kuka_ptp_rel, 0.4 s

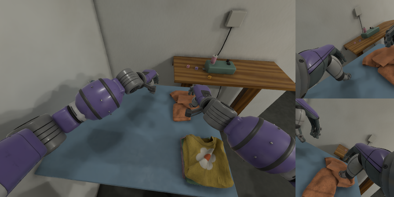R joints 55 41 -54 108 -3 -54 69, 578 -132 96, 43 11 -90, 90 0 43, 39, tips 15 20 124, 21 74 125, 4 74 125, -13 74 122. L joints 65 26 -52 89 22 -48 46, 630 42 104, 26 -25 -93, -94 17 -31, 43, tips 15 -18 124, 21 -76 126, 4 -76 125, -13 -76 122. Torso joints 459. Base. Head 8 48. Camera 152 11 544, 66 9 -74, 14 -99 0

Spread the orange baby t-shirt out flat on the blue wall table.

R: PTP_REL {A1 -3.91, A2 -9.95, A3 -1.45, A4 -6.04, A5 -19.13, A6 -2.88, A7 4.43}
R: GRIP(38.8)
L: GRIP(43.4)
